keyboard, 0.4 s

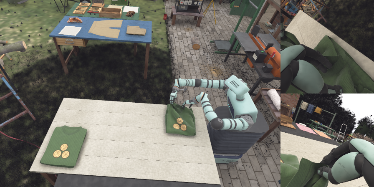R 351 1216 1041, -2 81 -58, -69 -43 -59, 0, tips 15 36 103, 18 48 106, 5 45 105. L 505 1297 1062, 0 100 0, 99 0 -12, 37, tips 13 -15 104, 18 -64 105, 3 -65 105. Base. Camera 1372, 3 73 68, 100 -4 0

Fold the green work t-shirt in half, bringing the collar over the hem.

L> a4 f35 w2 q6
